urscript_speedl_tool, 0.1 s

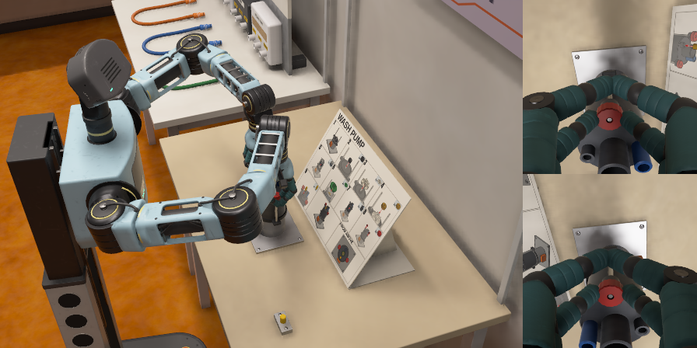R -2 1101 1274, 1 100 -1, -98 0 -21, 0, tips 19 -7 128, 19 4 127, -19 18 131, -19 -16 131. L -43 1101 1411, 0 100 0, 98 0 21, 0, tips 19 7 126, 19 -3 125, -19 -17 131, -19 17 130. Base. Camera 1277, -3 62 78, 100 4 0

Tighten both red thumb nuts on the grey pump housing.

speedl(in_tool([0.003, 0.004, -0.001, 0.00, 0.00, 0.43]), a=5) # right
rq_move(255) # right
set_thumb([0.000, -0.010, -0.007]) # right
set_index([0.000, 0.000, 0.000]) # right
set_middle([0.000, 0.000, 0.000]) # right
set_ring([0.000, -0.011, 0.001]) # right
speedl(in_tool([-0.007, 0.008, -0.001, -0.04, -0.03, 0.42]), a=5) # left
rq_move(255) # left
set_thumb([0.000, 0.000, 0.000]) # left
set_index([0.000, 0.000, 0.000]) # left
set_middle([0.000, 0.000, 0.000]) # left
set_ring([0.000, 0.000, 0.000]) # left
set_base([0.000, 0.000, 0.00])
